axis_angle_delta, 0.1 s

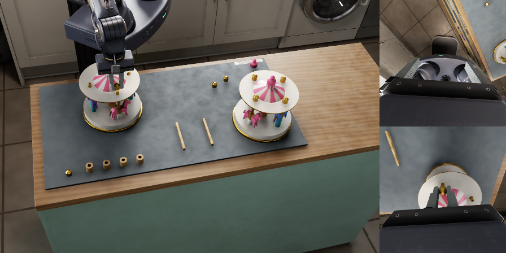R 304 -525 201, 0 -1 -100, -76 -65 0, 18. L 304 55 423, 0 0 -100, 0 -100 0, 110. Base. Camera 919 -1418 1276, -24 60 -76, 90 42 6

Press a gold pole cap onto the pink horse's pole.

right position: 0.0 0.0 -0.5; gripper: 0.0
left position: 0.0 0.0 0.0; rotation: -0.65 -0.76 -0.01 0.1
base: 0.0 0.0 0.0
